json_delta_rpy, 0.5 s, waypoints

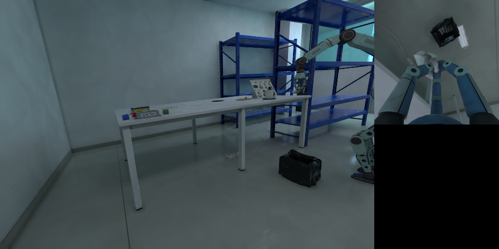R 468 392 875, -1 0 -100, -44 90 0, 3, tips 0 -9 149, 8 6 148, -8 5 148. Base. Camera -283 2129 947, 84 -50 -22, -52 -85 -7

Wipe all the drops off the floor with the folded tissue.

{"arm": {"position": {"x": -1.2, "y": -0.2, "z": -12.0}, "rotation": {"roll": 0.0, "pitch": -0.3, "yaw": -0.1}, "grip": 0.01, "thumb": {"thumb_x": 0.0, "thumb_y": 8.4, "thumb_z": -3.9}, "index": {"index_x": -6.3, "index_y": -4.7, "index_z": -3.3}, "middle": {"middle_x": 7.3, "middle_y": -4.6, "middle_z": -4.1}}, "base": {"forward": -0.1, "left": 0.0, "turn_left": 0.0}}
